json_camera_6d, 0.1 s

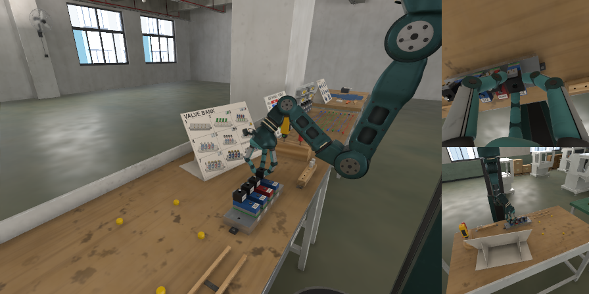R 149 81 827, -2 93 37, 99 -4 16, 31, tips 0 -25 152, 18 10 152, -22 13 152. Base. Camera 493, 1 -93 -38
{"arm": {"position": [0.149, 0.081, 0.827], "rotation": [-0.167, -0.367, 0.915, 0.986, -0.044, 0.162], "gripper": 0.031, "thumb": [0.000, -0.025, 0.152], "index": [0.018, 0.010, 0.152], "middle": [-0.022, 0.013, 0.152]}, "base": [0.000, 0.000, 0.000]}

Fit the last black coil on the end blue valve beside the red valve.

{"arm": {"position": [0.149, 0.087, 0.830], "rotation": [-0.167, -0.366, 0.916, 0.986, -0.045, 0.162], "gripper": 0.017, "thumb": [0.000, -0.012, 0.147], "index": [0.003, 0.002, 0.144], "middle": [-0.007, 0.001, 0.144]}, "base": [0.000, 0.000, 0.000]}
